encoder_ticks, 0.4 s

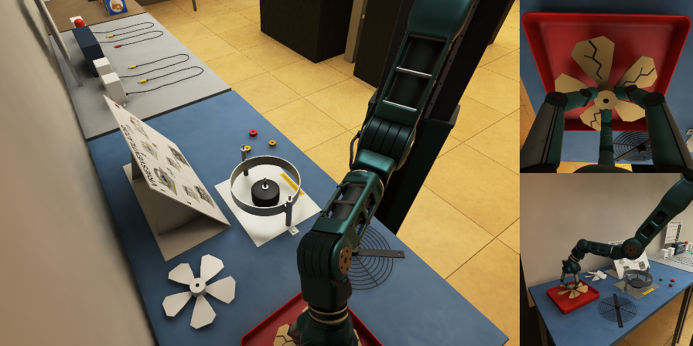R joints 1 27 65 28 -62 134, 583 32 69, 0 0 -100, -78 -62 0, 28, tips 0 -23 152, 20 11 152, -19 11 151. Torso joints 841. Base. Camera 760 40 717, -57 -39 -72, -53 85 -4
2065,2352,2790,2363,1341,3567,28,0,-23,152,20,11,152,-19,11,151,841,0,0,2048

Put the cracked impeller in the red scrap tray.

2065,2366,2682,2391,1423,3514,13,0,-6,145,2,-3,142,-2,-1,142,841,0,0,2048
